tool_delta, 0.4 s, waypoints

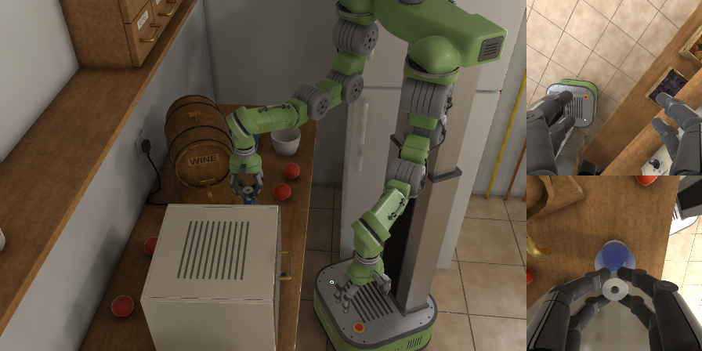R -92 1065 1183, 0 100 1, 100 0 -9, 7, tips 19 -11 146, 18 12 147, -18 11 147, -18 -12 147. L 217 1155 851, 0 100 0, -90 0 -43, 106, tips 18 61 147, 18 -61 147, -18 -61 147, -18 60 146. Base. Camera 1286, -3 65 76, 100 4 0

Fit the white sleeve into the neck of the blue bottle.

R501501517500500500499i500499500m500501500r500500500 L500500500500500500499t500500500i500500500m500500500r500500500 B500500500
